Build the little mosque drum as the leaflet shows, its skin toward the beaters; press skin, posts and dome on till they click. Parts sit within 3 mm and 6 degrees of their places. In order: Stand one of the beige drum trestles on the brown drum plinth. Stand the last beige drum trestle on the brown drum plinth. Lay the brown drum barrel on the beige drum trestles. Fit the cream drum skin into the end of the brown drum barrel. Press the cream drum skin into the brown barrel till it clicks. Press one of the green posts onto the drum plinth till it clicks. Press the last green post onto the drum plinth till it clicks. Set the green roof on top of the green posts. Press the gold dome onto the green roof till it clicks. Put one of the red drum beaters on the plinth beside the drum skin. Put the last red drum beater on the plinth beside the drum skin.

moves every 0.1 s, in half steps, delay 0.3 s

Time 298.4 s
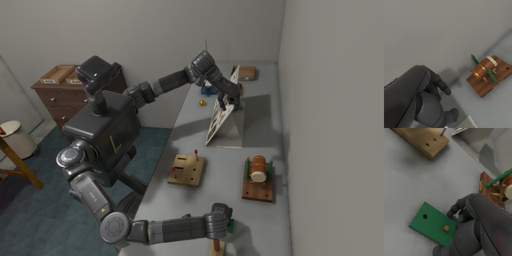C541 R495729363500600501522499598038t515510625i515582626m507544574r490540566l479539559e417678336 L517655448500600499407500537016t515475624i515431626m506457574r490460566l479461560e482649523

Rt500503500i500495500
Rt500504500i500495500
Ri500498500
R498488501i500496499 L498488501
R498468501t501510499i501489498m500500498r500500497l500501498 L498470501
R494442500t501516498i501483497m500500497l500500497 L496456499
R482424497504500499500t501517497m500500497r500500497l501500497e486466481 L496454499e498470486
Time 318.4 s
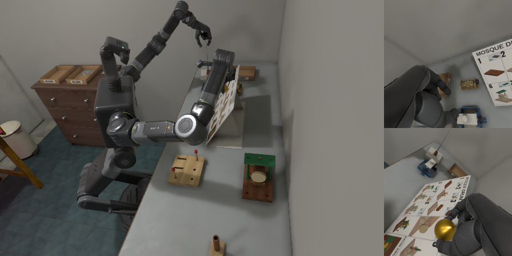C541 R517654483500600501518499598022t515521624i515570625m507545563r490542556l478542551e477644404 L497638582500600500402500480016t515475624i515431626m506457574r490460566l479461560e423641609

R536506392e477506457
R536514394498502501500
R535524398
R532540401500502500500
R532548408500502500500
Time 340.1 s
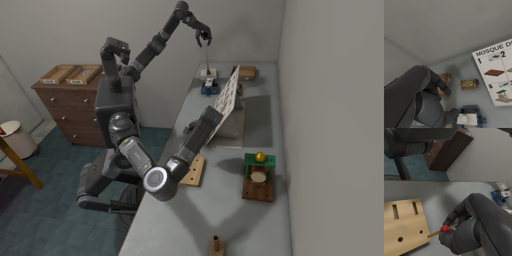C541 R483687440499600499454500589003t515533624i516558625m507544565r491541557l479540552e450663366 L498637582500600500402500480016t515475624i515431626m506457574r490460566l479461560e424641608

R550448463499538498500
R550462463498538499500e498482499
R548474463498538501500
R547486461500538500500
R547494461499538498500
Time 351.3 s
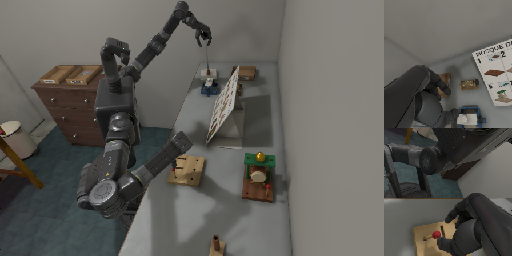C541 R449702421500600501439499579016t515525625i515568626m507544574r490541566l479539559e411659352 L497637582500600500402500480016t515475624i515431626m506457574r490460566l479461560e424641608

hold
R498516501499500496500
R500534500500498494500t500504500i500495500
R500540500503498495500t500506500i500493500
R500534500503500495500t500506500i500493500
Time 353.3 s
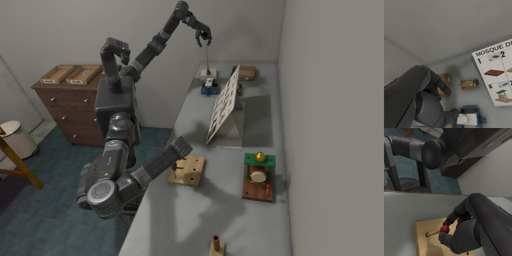C541 R450705421504600502439501579003t515533624i516558626m507544567r490540560l479540554e409659351 L498637582500600500402500480016t515475624i515431626m506457574r490460566l479461560e424641608

R532494489501536502500m500501497l500501499
R536502488501540502500r499501499l500501499
R536502488500540500500
R537502490500538500500
R537502490500540500500r500502499
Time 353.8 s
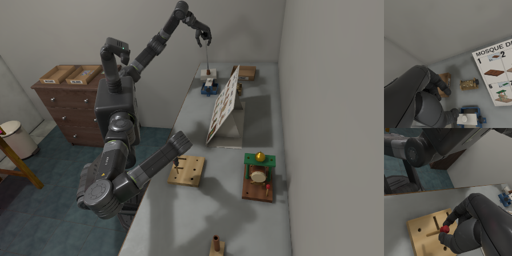C541 R456698418504600502460500591003t515533624i516558626m507545563r490541557l478541552e407658351 L498637582500600500402500480016t515475624i515431626m506457574r490460566l479461560e424641608

R536502488500540500500e485506498
R536502488500540500500e485502498
R535500490500540500500e489502499
R534502488500540500500e487498499
R536500488499540498500
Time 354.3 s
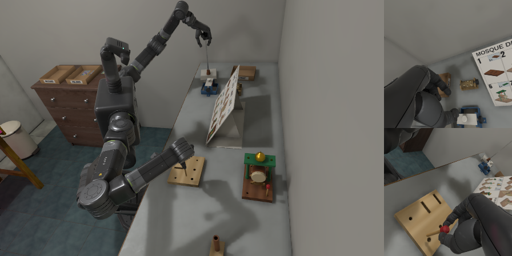C541 R467699415503600501498499600003t515533624i516558626m507545563r490543556l478541551e404658351 L497637582500600500402500480016t515475624i515431626m506457574r490460566l479461560e424641608

R536502488500540500500
R537500490502540499500
R537502490500540500500
R536502488499540498500
R536502488499538498500
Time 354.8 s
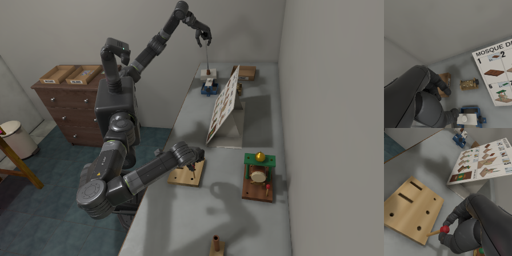C541 R476700412503600500531499595003t515533624i516558626m507545563r490543556l478541551e402657351 L497637582500600500402500480016t515475624i515431626m506457574r490460566l479461560e424641608

R534500488500538500500
R535500490500540500500
R537500490500540500500
R537502490500540500500
R536502488500540500500
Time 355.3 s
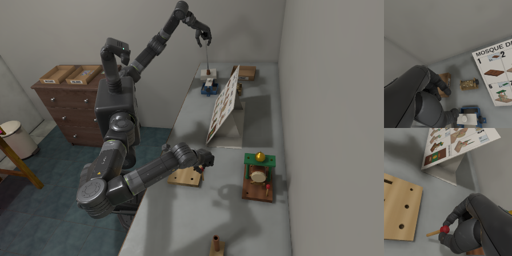C541 R485701408503600499562499578003t515533624i516558626m507545563r490543556l478541551e403656351 L497637582500600500402500480016t515475624i515431626m506457574r490460566l479461560e424641608

R534502488500540500500
R534500488500540500500
R537500490499540498500
R537502490499540498500
R537502490500540500500
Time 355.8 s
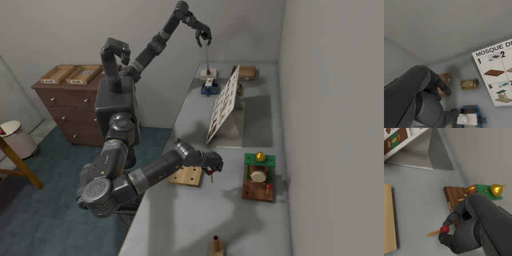C541 R495702405501600499586499551003t515533624i516558626m507545563r490543556l478541551e408656352 L498637582500600500402500480016t515475624i515431626m506457574r490460566l479461560e424641608

R534500488500540500500
R534500488500540500500
R534502488500540500500
R537502490500540500500
R537500490500540500500
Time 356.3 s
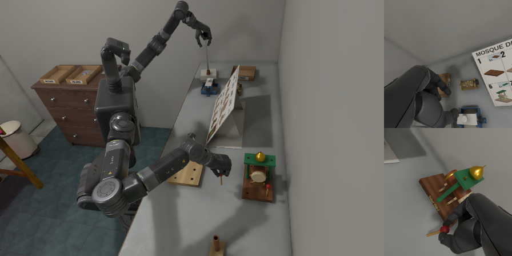C541 R505702402501600499598499517003t515533624i516558626m507545563r490543556l478541551e416658352 L498637582500600500402500480016t515475624i515431626m506457574r490460566l479461560e424641608

R536500488500540500500
R536500488500540500500
R534502488500540500500
R535502490500540500500e549510517
R535500490500538500500
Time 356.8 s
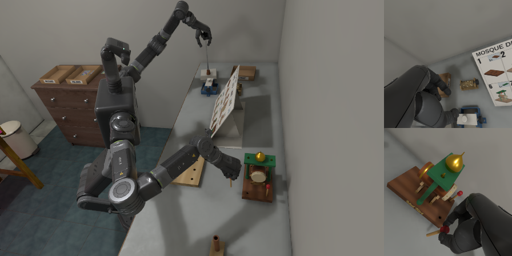C541 R515703398500600500598500481003t515533624i516558626m507545563r490543556l478541551e427662355 L498637582500600500402500480016t515475624i515431626m506457574r490460566l479461560e424641608

R537498490498538501500
R534502488498540501500
R534500488500540500500
R526500490500532500500
R517498495500522500500
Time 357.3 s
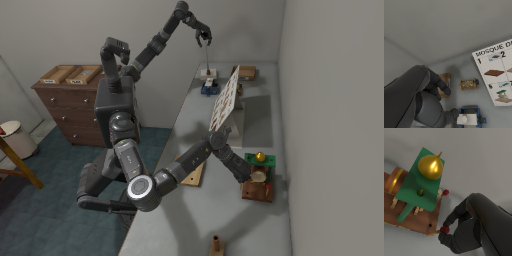C541 R524704395500600500585500448003t515533624i516558626m507545563r490543556l478541551e440666360 L498637582500600500402500480016t515475624i515431626m506457574r490460566l479461560e424641608

R510498497500512500500
R504498499498506499500
R501498498498504499500
hold
R498498501
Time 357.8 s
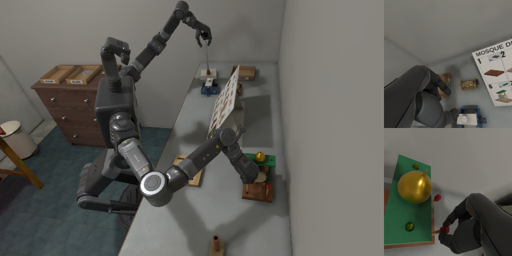C541 R529705393500600500574501433003t515533624i516558626m507545563r490543556l478541551e447667364 L498637582500600500402500480016t515475624i515431626m506457574r490460566l479461560e424641608

hold
hold
hold
hold
R496496501
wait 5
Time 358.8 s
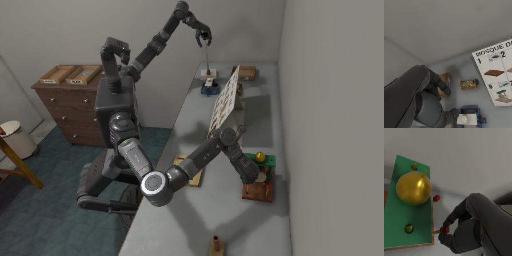C541 R529705393500600500573500432003t515533624i516558626m507545563r490543556l478541551e447667364 L498637582500600500402500480016t515475624i515431626m506457574r490460566l479461560e424641608

hold
R501504502497500503500
R501512502493500506500
R501516502
R498516499
R498514499
R498514501
hold
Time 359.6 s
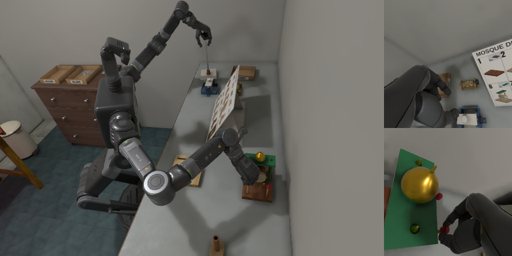C541 R530708393497600497573500432003t515533624i516558626m507545563r490543556l478541551e448669365 L498638582500600500402500480016t515475624i515431626m506457574r490460566l479461560e424641608

hold
hold
Rt502510497i502489496
Rt501504499i501496499
Rt500499500i500501500
Ri500501500
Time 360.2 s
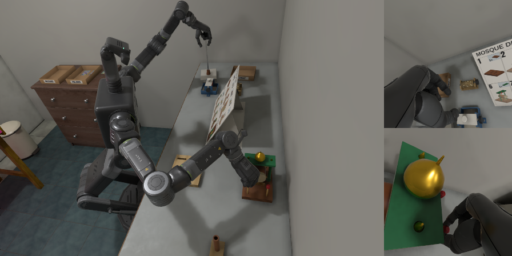C541 R530710393497600497573500432003t515533624i516558626m507545563r490543556l478541551e448669365 L498637582500600500402500480016t515475624i515431626m506457574r490460566l479461560e424641608

Rt500498500i500502500
Rt500498500i500502500
Rt500495500i499507500m500500502r500499501l500499501
Rt500494500i499507500r500500503l500499504
Rt500497500m500499507r500499504l500499503
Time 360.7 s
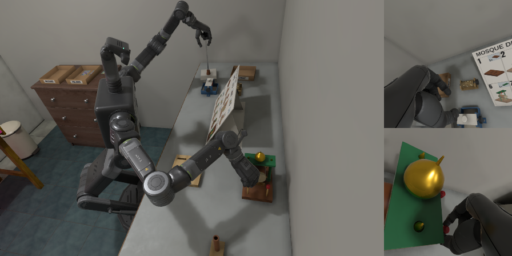C541 R530710393497600497573500432007t515531625i516561626m507545563r490543556l478541551e448669365 L498637582500600500402500480016t515475624i515431626m506457574r490460566l479461560e424641608

Ri500502499m500497506r500498507l501499506
Rm499499506l501499504
Rm499500505r500500503l501499504
R498494501r500500502
R498480501
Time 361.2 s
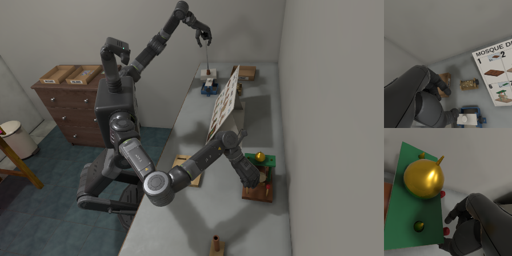C541 R530710393497600497573500432014t515526625i515567626m507543569r490541562l478540557e448669365 L498637582500600500402500480016t515475624i515431626m506457574r490460566l479461560e424641608

R499462502
R499456502m500500501r500499501
R499460502
R499474502e507488504
hold
